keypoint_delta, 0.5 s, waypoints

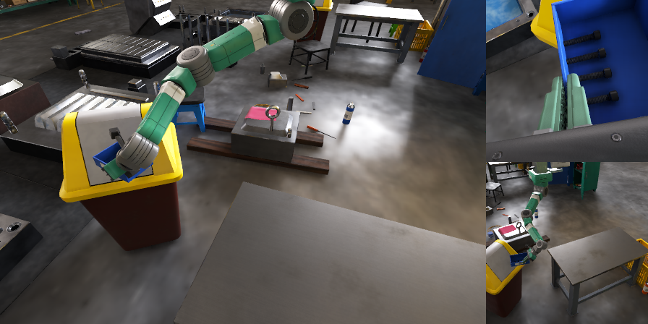R -404 583 611, -64 67 38, 52 0 86, 4. Camera 775, 1 67 75, 100 -1 0

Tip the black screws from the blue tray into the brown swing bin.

R477494512506498514504498505
